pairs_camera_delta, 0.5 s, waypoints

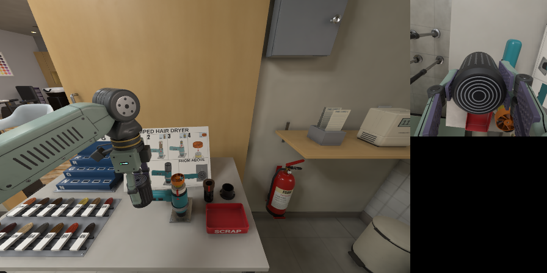R -191 153 400, 0 91 42, -15 -42 90, 57. Camera 1316, 0 -91 -42

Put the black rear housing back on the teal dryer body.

position x=+82 y=-62 z=+40 rotation rx=+0.2 ry=-11.2 rz=-5.2 grip=-10
